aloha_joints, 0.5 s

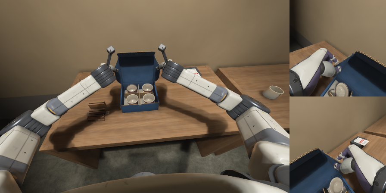R joints 58 38 -59 112 13 -83 130, 657 -144 1010, 64 46 -62, 59 -81 0, 0, tips 15 41 123, 19 55 127, 6 45 63, -10 42 56, -22 42 51. L joints 58 31 -59 110 10 -87 130, 657 104 1010, 63 -46 -62, -59 -81 0, 0, tips 15 -43 123, 16 -57 126, 7 -45 63, -10 -42 56, -22 -42 51. Torso joints 669. Base. Camera 126 -8 1377, 65 -7 -76, -10 -99 0
[1.006, 0.547, -1.031, 1.914, 0.178, -1.522, 2.264, 0.00, 0.015, -0.043, 0.123, 0.016, -0.057, 0.126, 0.007, -0.045, 0.063, -0.010, -0.042, 0.056, -0.022, -0.042, 0.051, 1.013, 0.665, -1.036, 1.947, 0.234, -1.454, 2.277, 0.00, 0.015, 0.041, 0.123, 0.019, 0.055, 0.127, 0.006, 0.045, 0.063, -0.010, 0.042, 0.056, -0.022, 0.042, 0.051, 0.669, 0.000, 0.000, 0.000]

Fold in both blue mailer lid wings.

[1.016, 0.432, -1.060, 1.871, 0.078, -1.674, 2.343, 0.00, 0.014, -0.053, 0.119, 0.018, -0.041, 0.120, 0.007, -0.045, 0.063, -0.010, -0.043, 0.056, -0.021, -0.041, 0.051, 1.024, 0.545, -1.064, 1.917, 0.135, -1.629, 2.358, 0.00, 0.015, 0.052, 0.119, 0.019, 0.037, 0.119, 0.006, 0.044, 0.063, -0.011, 0.042, 0.056, -0.022, 0.042, 0.050, 0.669, 0.000, 0.000, 0.000]
